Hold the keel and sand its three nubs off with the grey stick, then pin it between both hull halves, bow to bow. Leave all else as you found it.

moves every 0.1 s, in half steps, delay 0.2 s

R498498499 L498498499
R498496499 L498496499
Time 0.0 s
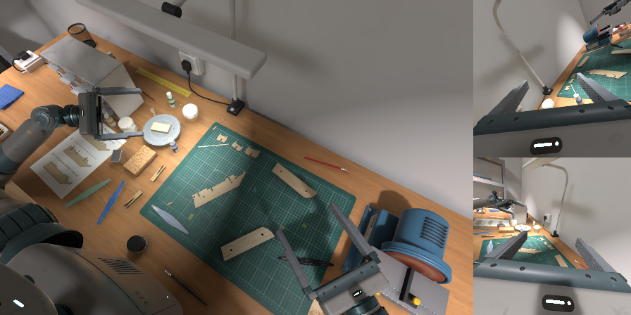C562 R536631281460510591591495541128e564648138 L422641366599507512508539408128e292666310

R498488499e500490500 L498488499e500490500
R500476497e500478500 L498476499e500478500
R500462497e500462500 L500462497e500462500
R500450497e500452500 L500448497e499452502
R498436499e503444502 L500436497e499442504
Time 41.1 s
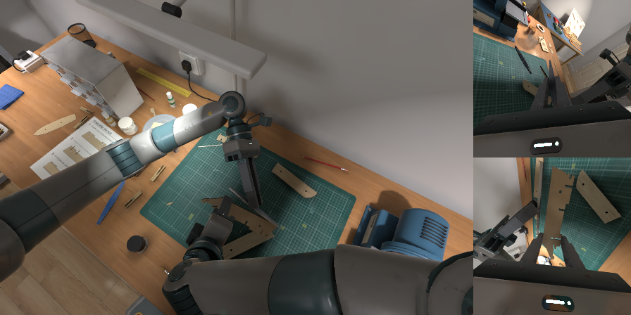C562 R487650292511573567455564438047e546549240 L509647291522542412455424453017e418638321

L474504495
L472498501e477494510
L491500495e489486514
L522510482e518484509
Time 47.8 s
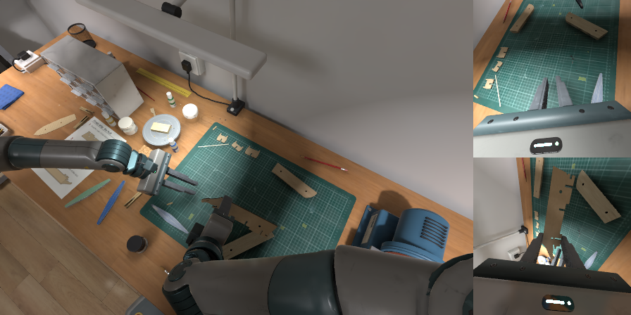C562 R487650292511573567455564438047e547549240 L462681319564577497486508401020e334615313

L553502659505424484500
L543504661504424482500
L531506664503426480500
L518510664502428478500
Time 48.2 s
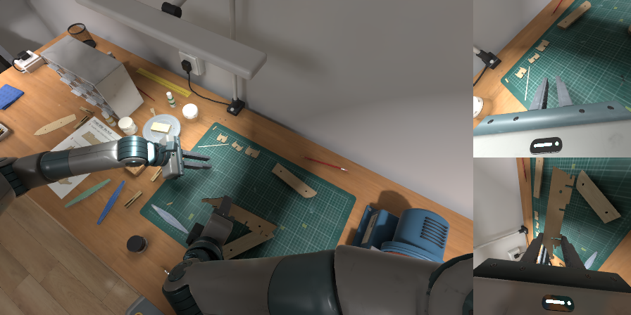C562 R487650292511573567455564438047e547549240 L473681347564571529530511405020e348639305

L504512653500434477500
L492514639499442479500
L483512612500454484500
L481510582500466487500
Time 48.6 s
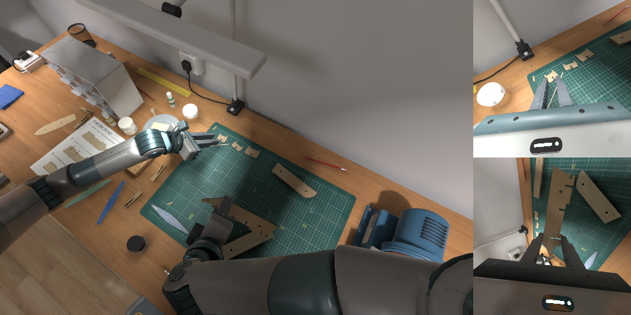C562 R487650292511573567455564438047e547549240 L475683372558564550563504422020e362652299

L484506549501478493500
hold
L495500509
hold
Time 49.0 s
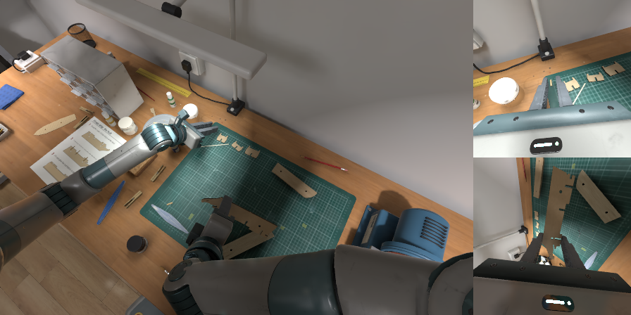C562 R487650292511573567455564438047e547549240 L473684383553562558574500433020e367656296

hold
L500498497
hold
L500500497
L501502498
L501506498
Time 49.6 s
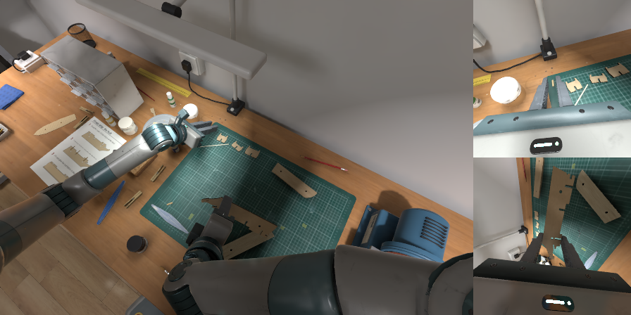C562 R487650292511573567455564438047e547549240 L473684383553561559575500433020e368656296

L503510500500502500500
L502512501
L502512501
L502508501
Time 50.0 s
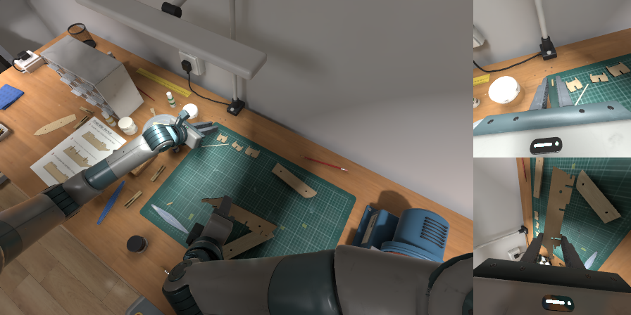C562 R487650292511573567455564438047e547549240 L473686383553561559574500433020e368656296

L503506500
L501502498
hold
hold
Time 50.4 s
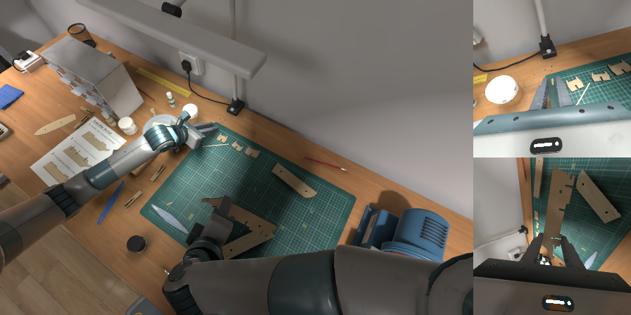C562 R487650292511573567455564438047e547549240 L473688384553561558574500433020e368656296

L500498497502500501486
hold
hold
hold
hold
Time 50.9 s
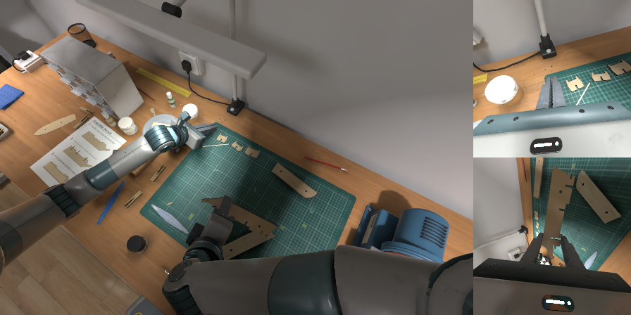C562 R487650292511573567455564438047e547549240 L473688384553561559574501433004e368656296

hold
L500498497500502500497
hold
hold
L498498499500500500500
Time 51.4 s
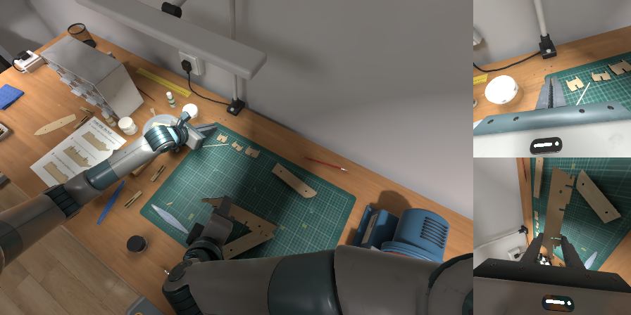C562 R487650292511573567455564438047e547549240 L473688384553561559574501432005e368656296

hold
hold
L501498498
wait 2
L501492498
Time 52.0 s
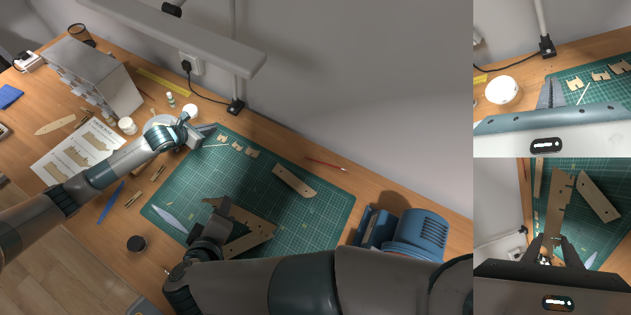C562 R487650292511573567455564438047e547549240 L473688384553561559574501432004e368656296

L500486497e497490513
L494470501500502503500e490480523
L486456504504506508500e480468535
L473444512506516518500e465446554
L461436520512526530500
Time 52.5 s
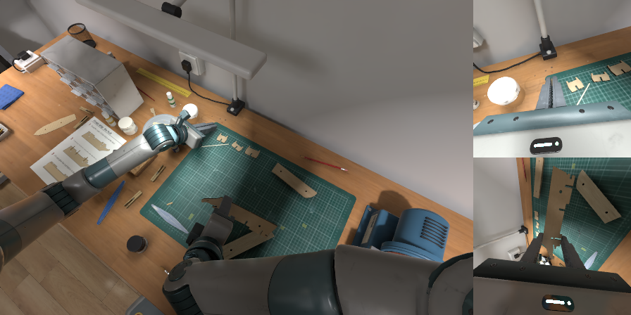C562 R487650292511573567455564438047e547549240 L473685384553562558573502432004e367654298

L453432524516540541500
L451434523522550550500
L459442516524558557500
L471450508526564561500
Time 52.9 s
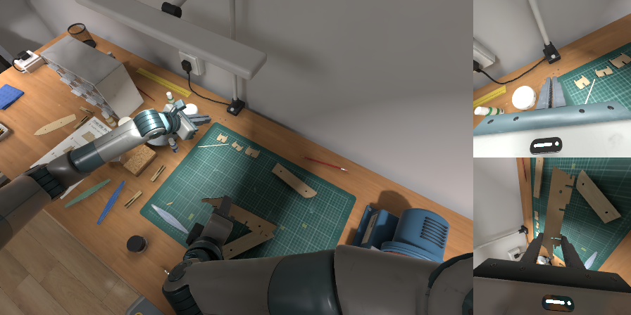C562 R487650292511573567455564438047e547550240 L466675388550567555558521421004e358640310

L484458498526566561500
L496464489524568560500
L506470482521570557500
L516474477521572555500
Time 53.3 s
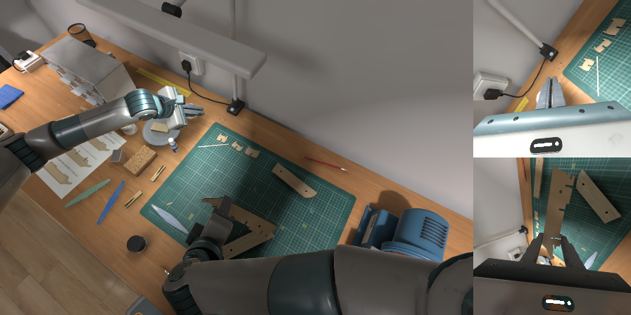C562 R487650292511573567455564438047e547550240 L463669389546574549523543413004e355627320

L525480471519574553500
L532484466518576552500
L540488463516578551500
L545490459516578548500
